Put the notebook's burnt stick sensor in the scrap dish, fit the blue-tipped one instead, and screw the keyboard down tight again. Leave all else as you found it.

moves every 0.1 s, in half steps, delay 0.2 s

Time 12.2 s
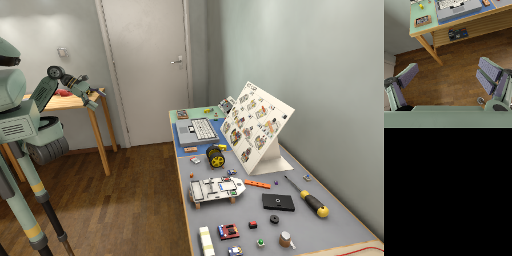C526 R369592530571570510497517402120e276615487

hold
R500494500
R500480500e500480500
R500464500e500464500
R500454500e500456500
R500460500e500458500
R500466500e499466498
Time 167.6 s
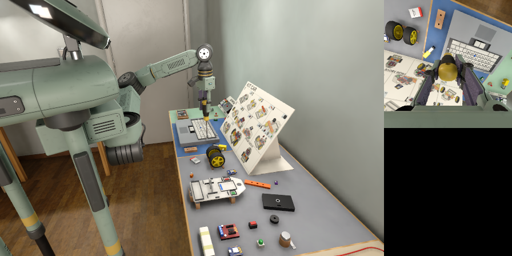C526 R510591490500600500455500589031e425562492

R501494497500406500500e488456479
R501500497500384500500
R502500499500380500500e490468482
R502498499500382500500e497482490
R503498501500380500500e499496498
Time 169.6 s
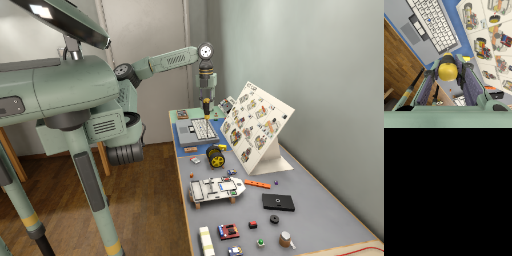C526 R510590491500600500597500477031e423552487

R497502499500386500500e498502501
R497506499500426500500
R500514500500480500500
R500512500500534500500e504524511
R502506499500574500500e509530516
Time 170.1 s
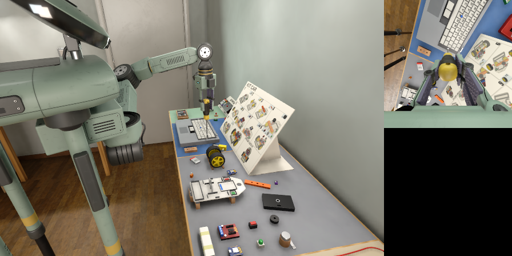C526 R510591491500600500580500559031e423552487

R503504501498598501500
R503504501498612501500
R503504501498618501500e509524511
R502504499500620500500e502510504
R502504499500620500500e501504502
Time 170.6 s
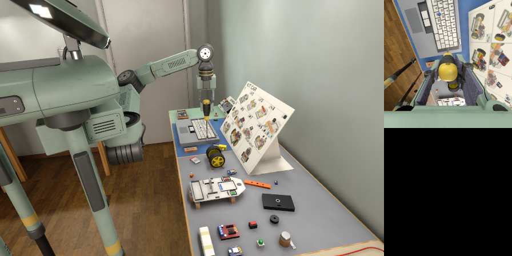C526 R510591491500600500599500487031e425559491

R504504498500618500500e504504503
R504504498498618501500e502496499
R501504497500618500500e503504501
R501504497500620500500e498504501
R501504497500620500500e502506504
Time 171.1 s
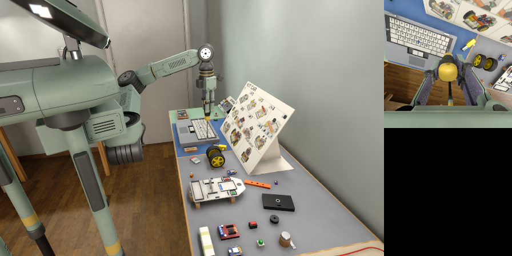C526 R511591491500600500536500407031e426560491

R501504497498620501500e499496498
R499504498500620500500e497498499
R499504498500620500500e497498499
R499504498500620500500e499506503
R497504499500618500500e498504501
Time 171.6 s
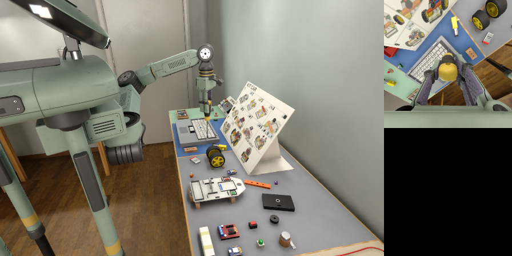C526 R511591490500600500434500425031e425560491

R497504499500618500500e496498497
R498504501500620500500e498504501
R498504501501618502500e497498499
R498504501500618500500e501504502
R498504501500614500500e497500499
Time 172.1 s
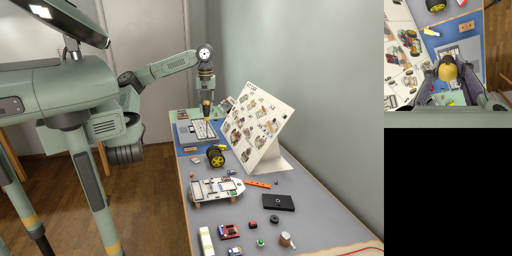C526 R510592490500600500403500523031e425561491

R499504503500598500500e500502500
R501504502500574500500
R501504502500540500500
R501504502500516500500
R500504500500504500500
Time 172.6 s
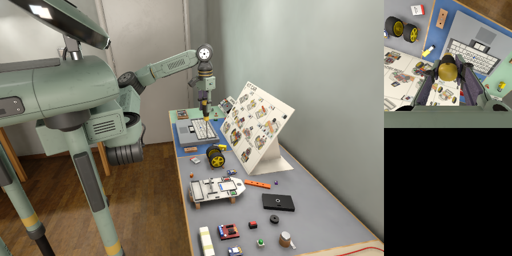C526 R510592490500600500452500588031e425561492

hold
R500502500
R501496502
R500488500500492500500
R502488499500452500500
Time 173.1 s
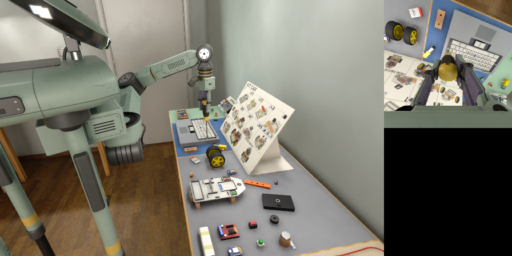C526 R510592490500600500455500589031e425562492

R501494497500406500500
R502500499500384500500e485450476
R502500499500382500500e487454477
R504498498502380499500e496478489
R504498500502380499500e501498497
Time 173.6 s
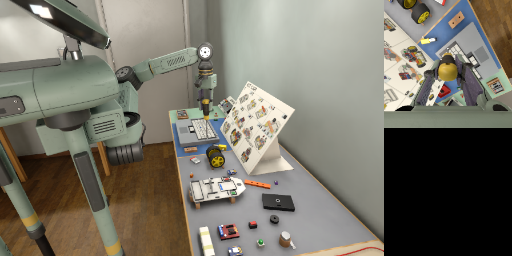C526 R510590490499600500409499541031e424555489

R503500501499380498500e499498498
R501500502499380498500e501500502
R501500502500380500500e501500502
R503500501500378500500e504496498
R501500502500378500500e502498499
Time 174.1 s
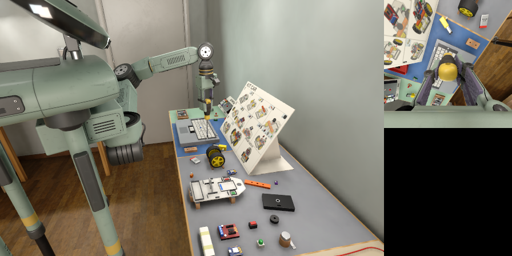C526 R511590490500600500422500437031e423552487

R501498502500382500500e500500500
R499498503500380500500e500500500
R499500503500380500500e500502500
R499500503500380500500e499498498
R499500503500378500500e498502501
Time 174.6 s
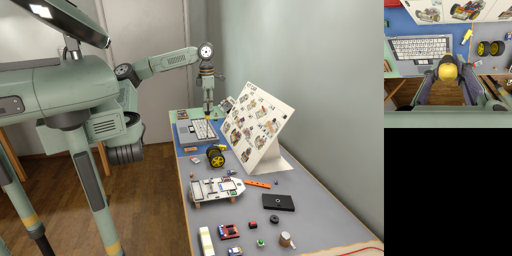C526 R511590491500600500522500402031e424551487

R498498501500378500500e498500501
R498500501500378500500e497498499
R496500502500380500500e498504501
R496500500500380500500e500510504
R497500499500380500500e497500499
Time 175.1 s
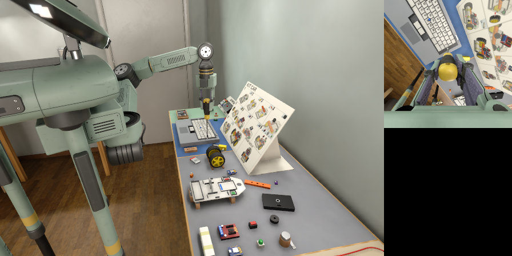C526 R510590491500600500597500477031e423551487

R497500499501386502500e501502502
R499508498501426502500e501512506
R500514500500478500500
R501512502500534500500
R501504502500574500500e506520511
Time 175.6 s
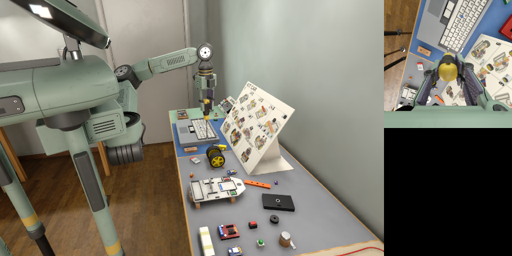C526 R510591491500600500581500559031e423553488

R503504501500600500500
R503504501500614500500
R504504498500620500500e508520510
R502504499500620500500e503512505
R502504499500620500500e500500500
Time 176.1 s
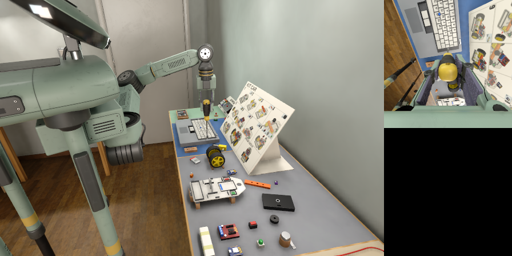C526 R510592491500600500599500487031e425559491

R502504499498618501500e504504503
R504504498498618501500e502498499
R503504496498618501500e504506503
R501504497500622500500e500500500
R501504497500620500500e498502501
